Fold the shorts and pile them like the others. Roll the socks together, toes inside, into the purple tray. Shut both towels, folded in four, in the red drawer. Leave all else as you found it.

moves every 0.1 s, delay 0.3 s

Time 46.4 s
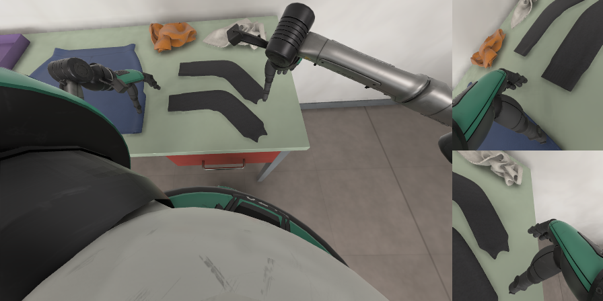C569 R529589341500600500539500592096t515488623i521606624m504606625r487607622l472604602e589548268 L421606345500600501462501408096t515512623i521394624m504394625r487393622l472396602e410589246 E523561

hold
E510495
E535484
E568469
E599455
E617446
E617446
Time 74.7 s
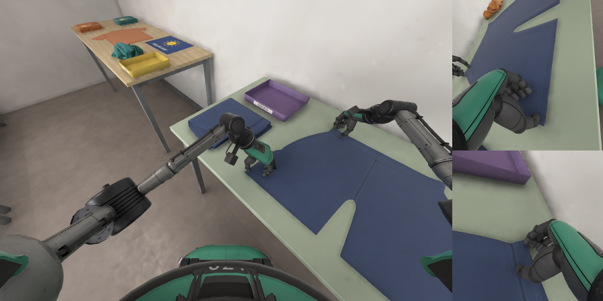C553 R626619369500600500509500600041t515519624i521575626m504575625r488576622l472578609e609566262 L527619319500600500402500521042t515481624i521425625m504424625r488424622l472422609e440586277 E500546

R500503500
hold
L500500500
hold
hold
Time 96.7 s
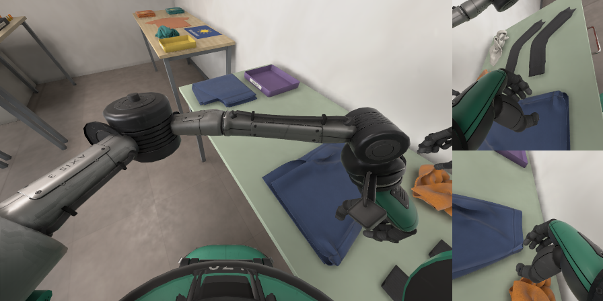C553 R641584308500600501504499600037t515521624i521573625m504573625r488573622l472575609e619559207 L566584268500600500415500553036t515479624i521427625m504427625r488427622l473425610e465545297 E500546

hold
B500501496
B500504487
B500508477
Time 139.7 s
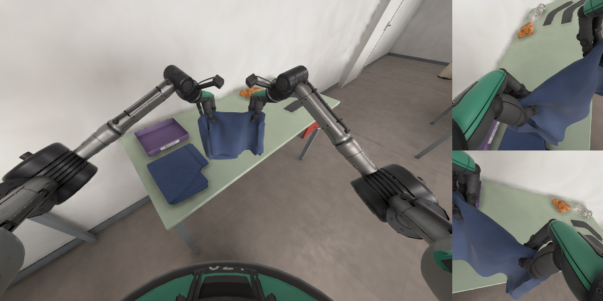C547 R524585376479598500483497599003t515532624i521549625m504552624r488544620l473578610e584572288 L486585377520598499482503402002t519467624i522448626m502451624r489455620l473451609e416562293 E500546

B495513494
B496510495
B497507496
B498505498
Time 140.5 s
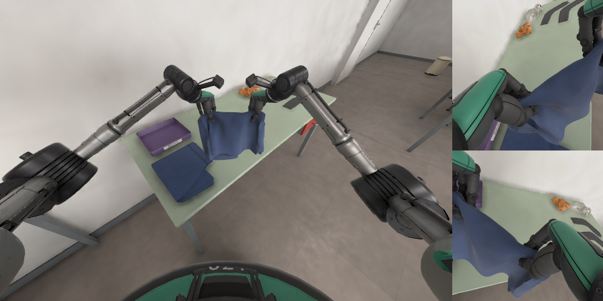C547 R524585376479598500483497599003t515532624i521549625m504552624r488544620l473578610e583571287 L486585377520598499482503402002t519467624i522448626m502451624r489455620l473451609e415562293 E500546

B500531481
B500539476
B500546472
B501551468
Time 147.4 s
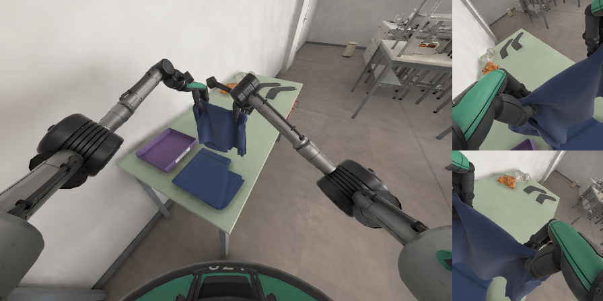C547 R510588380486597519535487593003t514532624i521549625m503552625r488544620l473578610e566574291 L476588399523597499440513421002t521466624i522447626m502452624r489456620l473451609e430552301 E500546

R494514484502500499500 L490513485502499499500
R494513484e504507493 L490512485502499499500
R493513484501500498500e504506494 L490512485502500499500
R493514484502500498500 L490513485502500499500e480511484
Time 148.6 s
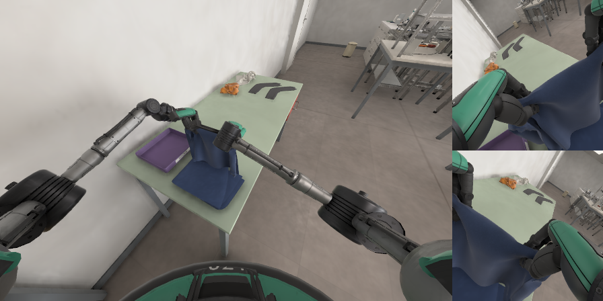C547 R501605363492595529535475590003t514533624i521550625m503552625r488544620l473578610e567585282 L466606383529595509441525423001t521466624i522447627m502452624r489456620l473451609e408572282 E500546

R498507493500500499500 L495506494
R500504495
hold
hold
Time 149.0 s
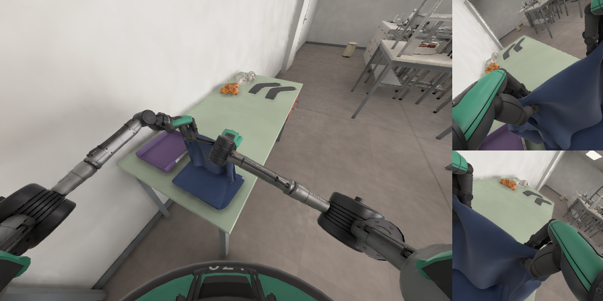C547 R498610359494594533534471589003t514533624i521550625m503552625r488544620l473578610e567588279 L464610378530595512442528424001t521466624i522447627m502452624r489456620l473451609e404575277 E500546

hold
hold
hold
hold
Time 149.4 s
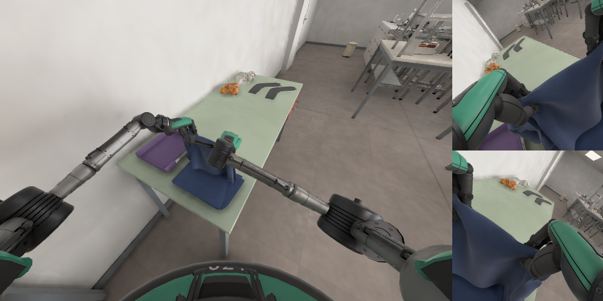C547 R498611358494594533534471589003t514533624i521550625m503552625r488544620l473578610e567588278 L463611377531594512441529424001t521466624i522447627m502452624r489456620l473451609e403576276 E500546

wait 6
R503499502500500499500 L500498502501499500500
R505498505501500499500 L501497505502499499500
R508497508502501499500 L503496509502499499500
R509496510502501499500 L505495512502499499500
R510496512502501498500 L505495515503498499500
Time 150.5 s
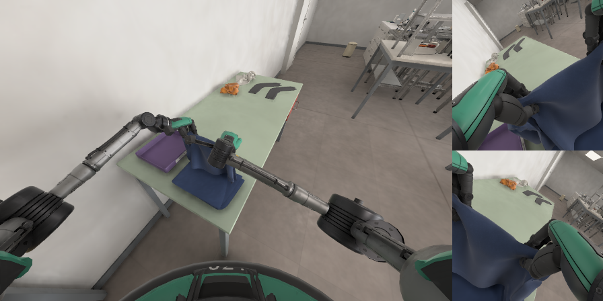C547 R498611358494594533534471589003t514533624i521550625m503552625r488544620l473578610e567588279 L463611377531594512442529424001t521466624i522447627m502452624r489456620l473451609e404576276 E500546

R511497513503501498500 L505496515503498498500
R511498513503502498500 L506496515503498498500
R511499514503502498500e504495504 L505497515503498498500
R511499515503501498500e505494504 L506498516503498499500
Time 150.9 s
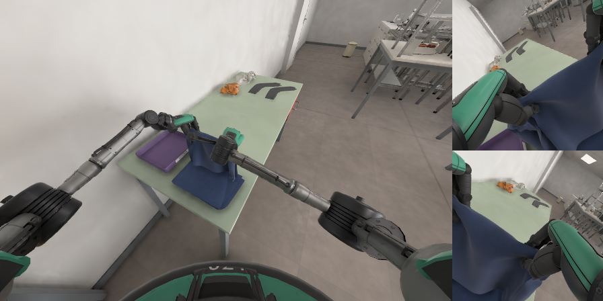C547 R500610362496593536535468588003t514533624i521550625m503552625r488544620l473578610e567587280 L466610381532593515443532424001t521466624i522447627m502451624r489456620l473451609e407576279 E500546

R512500516503500498500e505495503 L507499517503499499500
R512502516502500498500e504496503 L507499518504499499500
R512503516502500498500 L507501518504499498500
R511503513503500498500 L506502515504499498500
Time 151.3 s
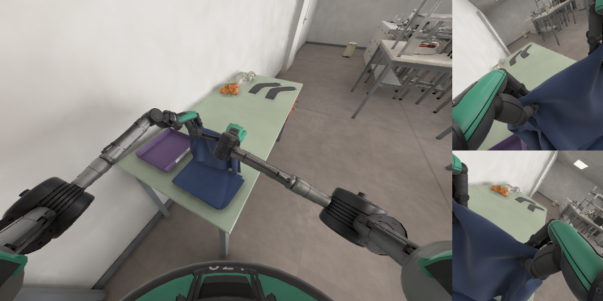C547 R504609369499591541536462585003t514533624i521550625m503552625r488544620l473578610e568585281 L469609388535592519446537425001t521465624i522446627m502451624r489456620l473451609e412576282 E500546

R508504509503500498500 L504502511503500498500
R504508503502500498500 L500506504503500499500
R501512497502500498500 L496510499503499499500
R499516492502500498500 L494514495503499499500
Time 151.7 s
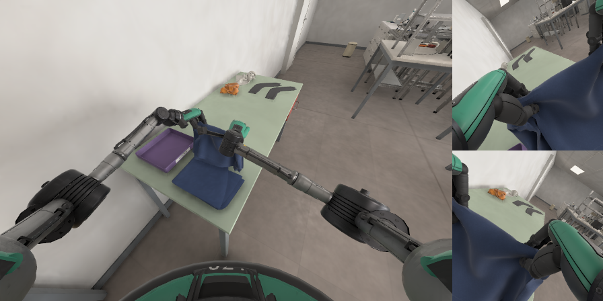C547 R508609375500590544535459584003t514533624i521550625m503552625r488544620l473578610e569584282 L473610395537590523447541426001t521465624i522446627m502451624r489456620l473451609e419575287 E500546

R498516490502501498500 L493514492503499499500
R497513489 L492511490
R496510487500500499500 L491508489
R495508485 L490506487501500499500
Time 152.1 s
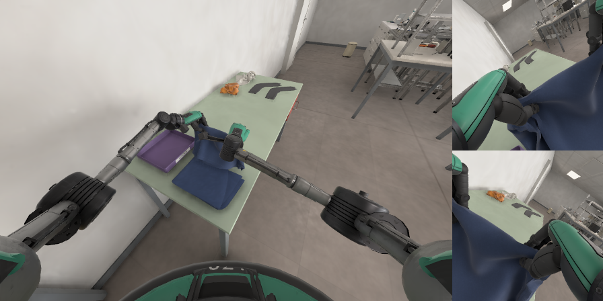C547 R509613376502588547534455583003t514533624i522550626m503552625r488544620l473578610e568585281 L473613396539588526448545428001t522465624i522446627m502451624r489456620l473451609e421578286 E500546

R494508484500500499500 L489506485
R493507483 L489505485
R493507483501500499500e500504496 L489505485
R494507484 L489505486501499500500
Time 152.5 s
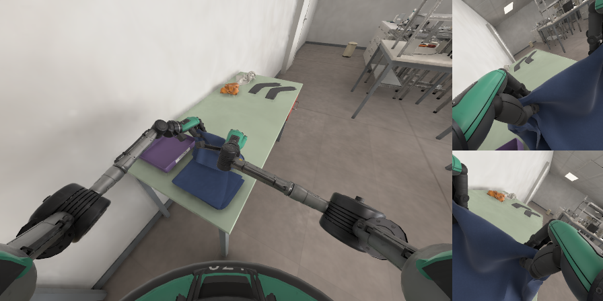C547 R506617372503587549533453582003t514533624i522550626m503552625r488544620l473578610e568588279 L471618392540587529448547429001t522465624i522446627m502451624r489456620l473451609e417581280 E500546

R495507484 L490505486
R495506484 L490505486
R495506484 L490505486501500499500e488501487
R495506486500500499500 L490504487e489501488
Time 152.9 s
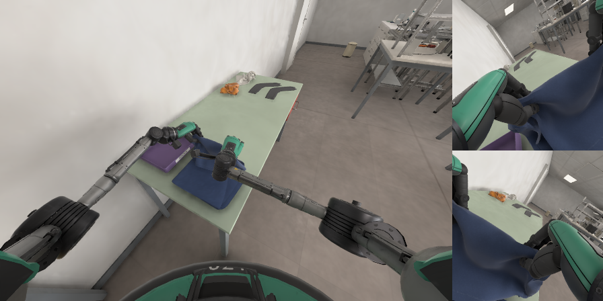C547 R502620365504586551533451581003t514533624i522550626m503552625r488544620l473578610e567590277 L467621385540587530448548429001t522465624i522446627m502451624r489456620l473451609e412584274 E500546

R495506487 L491503489
R497505489 L493503491
R499503492 L494500494
R500502495
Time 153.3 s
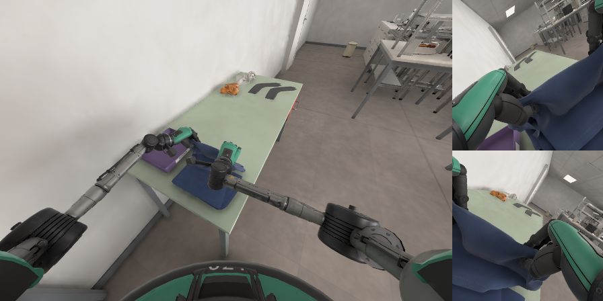C547 R499623359504586551533450580003t514533624i522550626m503552625r488544620l473578610e566592275 L464623379541586531449550430001t522465624i522446627m502451624r489456620l473451609e408586269 E500546

hold
hold
L498499500
hold
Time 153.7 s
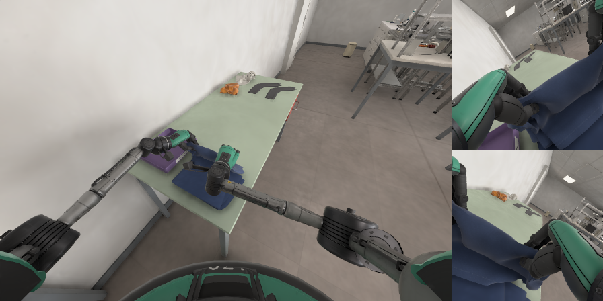C547 R498624357504586552533450580003t514533624i522550626m503552625r488544620l473578610e565593274 L462624376541586531449550430001t522465624i522446627m502451624r489456620l473451609e406586266 E500546

R502499498 L497497499
R501496496 L497494498
R499492493498500500500 L495490496499499501500
R498489490497501500500 L493487493498499502500
R497489489497501501500 L492487490497500502500
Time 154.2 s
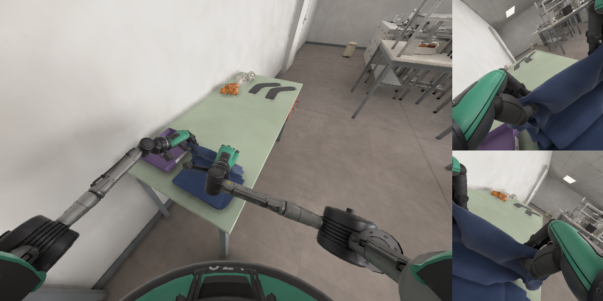C547 R497623356504586551533450580003t514533624i522550626m503552625r488544620l473578610e565593273 L462624376541586531449550430001t522465624i522446627m502451624r489456620l473451609e406586266 E500546

R496492487497500501500 L491490489497500501500
R495496486 L491494488
R495500486 L491497487
R495503485e498502498 L490500487501500500500
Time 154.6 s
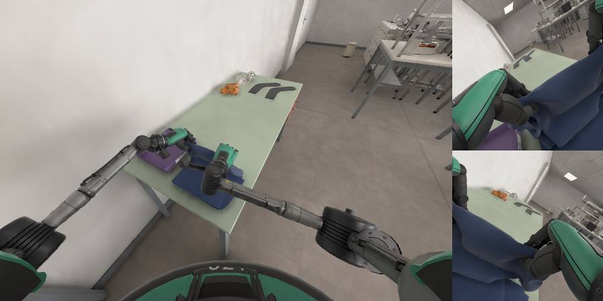C547 R496619353503587549534453581003t514533624i522550626m503552625r488544620l473578610e564593273 L460619372540587528448547428001t522465624i522446627m502451624r489456620l473451609e401584264 E500546

R494504484500500498500e498502498 L490503486
R494506484501500498500 L490505486501499500500
R495509485 L490506488501499499500
R496509487 L491507489501500499500
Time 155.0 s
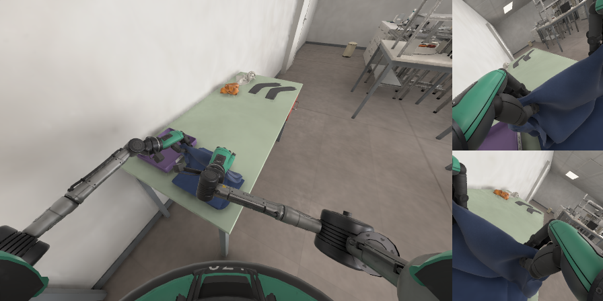C547 R493618348502587548534454582003t514533624i522550626m503552625r488544620l473578610e563594272 L458619368540588528448546428001t522465624i522446627m502451624r489456620l473451609e397583260 E500546

R497508490500500499500 L493506492501500500500
R499506493 L495503495
R501504496
hold
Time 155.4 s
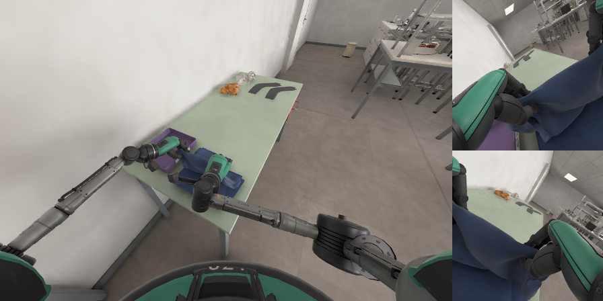C547 R490621342503587550533452581003t514533624i522550626m503552625r488544620l473578610e562595270 L454622362541587529448548429001t522465624i522446627m502451624r489456620l473451609e394583254 E500546

hold
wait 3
R500502495 L496500498501500500500
R499504492500501499500 L494502494
R496506488501501498500 L492504490501499499500
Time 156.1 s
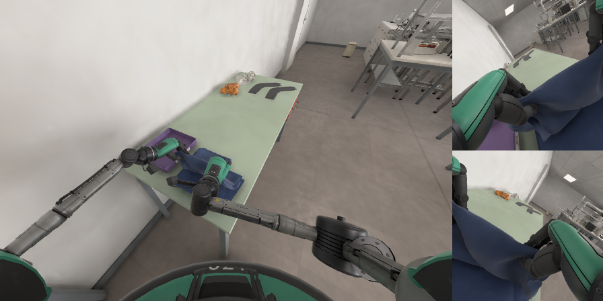C547 R489622341503586551533451581003t514533624i522550626m503552625r488544620l473578610e561596270 L454623361540587529448548429001t522465624i522446627m502451624r489456620l473451609e394583252 E500546

R495507486501500498500 L490504488502499499500
R494509484501500498500 L490506486503500499500
R494510484501500498500 L490508486503500499500
R495511484501500498500 L490509487502499499500
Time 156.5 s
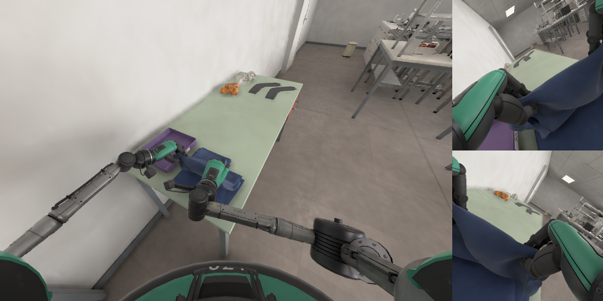C547 R487624338505585552533450580003t514533624i522550626m503552625r488544620l473578610e560596269 L452624358541586530449549430001t522465624i522446627m502451624r489456620l473451609e393584250 E500546

R495512485502500498500 L491509488502499499500
R495513486502500498500e495502496 L491510488503500499500
R495515485502500498500e494502496 L491512488503500498500
R496516486502500498500 L492514488503500498500
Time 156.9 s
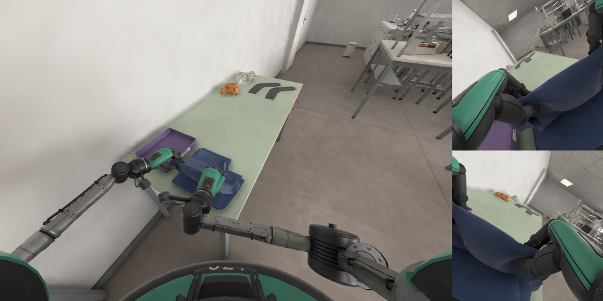C547 R484627333506584554532447579003t514533624i522550626m503552625r488544620l473578610e557598266 L449628352542584533450553431001t522465624i522446627m502451624r489456620l473451609e393585243 E500546

R496517487502500498500 L493515489503500499500
R497517489502500497500 L493515491503499499500
R498517491502501497500 L494515493503499498500
R498518492502501498500 L495515495503500498500
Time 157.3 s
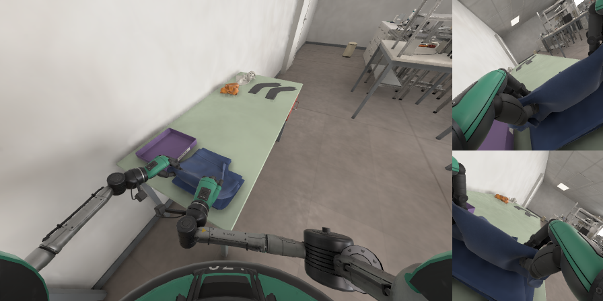C547 R482633328507581558531443576003t514533624i522550626m503552625r488544620l473578610e555599264 L446634347545582537451557434001t522465624i522446627m502451624r489456620l473451609e396589236 E500546

R499519493502500498500 L496516495503500499500i495531484
R500518494502500498500 L496516496503500499500
R501517495502500498500 L497514497502499499500
R501514497501500498500 L498511499502499499500
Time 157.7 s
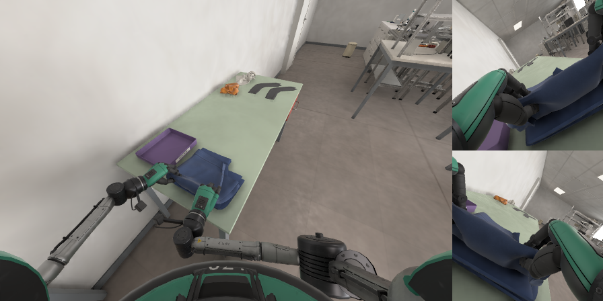C547 R480639325510579561530439574003t514533624i522550626m503552625r488544620l473578610e551600262 L445639345546579540452560436001t522465624i522446627m502451624r489456620l473451609e402594232 E500546

R501510498 L498507500
R501506498500500499500 L498504500
R502504498 L499501500500500500500
hold
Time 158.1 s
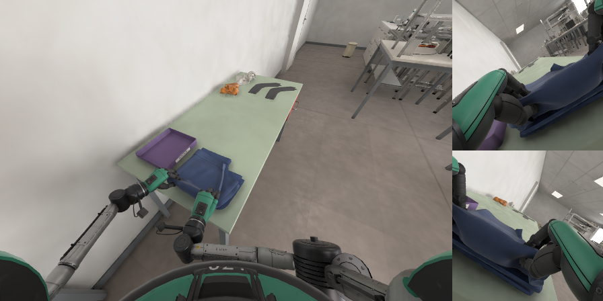C547 R479645324511576564528436571003t514533624i522550626m503552625r488544620l473578610e548601260 L444646344548577543454564438001t522465624i522446627m502451624r489456620l473451609e407597231 E500546

L499499501
Rt507541479 Lt500459477
Rt506536483i497479489m502492495r500502500 Lt499464482i496525488m503507496r499497500l499496501
R503502500t503514495i499499498m501506499r499512501l500501500 Lt496485494i498505497m501494500r498487502l497486502
Rt501489501i500521501m501516500r499527502l500502500 Lt493511500i499482500m500481501r499472503l499474501
Rt501481501i499525500m501519500r499526502 Lt493521501i499480500m500478501r499471502l501476499
